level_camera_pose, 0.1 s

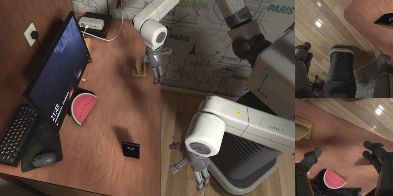R 44 796 650, 2 100 -1, 41 -1 -91, 85, tips 0 -55 146, 12 47 147, -12 47 147. L 141 699 207, 0 100 0, -56 0 83, 126, tips 0 75 145, 12 -74 147, -12 -74 147. Camera 1020, 2 84 55, 100 -3 0
R511699413502600499541499409085t500500500i500500500m500500500 L535675302500600500444500583126t500500500i500500500m500500500

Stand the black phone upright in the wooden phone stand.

R507700399501600497530497405068t500508500i500488500m500488500
